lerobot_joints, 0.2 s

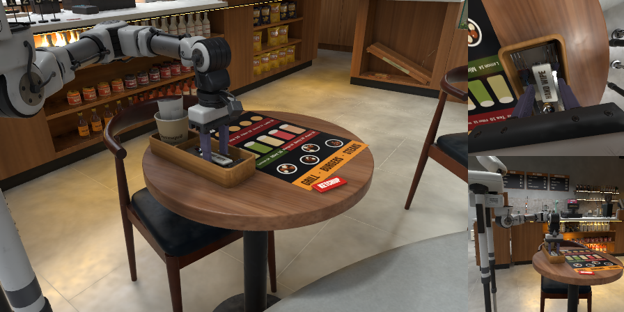R joints -28 94 87 126 -95 -91 -5, 556 -220 357, 0 1 -100, -100 5 0, 44. Torso joints 517. Camera 0 -740 737, 68 57 -46, 63 -78 -2
{"j1.pos": -28.4, "j2.pos": 93.6, "j3.pos": 87.2, "j4.pos": 126.4, "j5.pos": -94.7, "j6.pos": -90.6, "j7.pos": -5.2, "grip.pos": 40, "t1.pos": 517.3}

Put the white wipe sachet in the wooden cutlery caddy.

{"j1.pos": -28.7, "j2.pos": 95.5, "j3.pos": 82.8, "j4.pos": 126.5, "j5.pos": -98.9, "j6.pos": -93.0, "j7.pos": -5.4, "grip.pos": 40, "t1.pos": 517.4}
